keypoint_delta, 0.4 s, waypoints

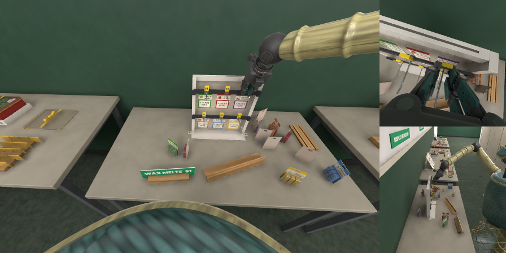R 267 342 591, 2 88 48, 100 0 -5, 20. Base. Head 33 45. Camera 687, 0 71 71, 100 0 0

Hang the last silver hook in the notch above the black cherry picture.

R501504504507499502492498503 B500500500
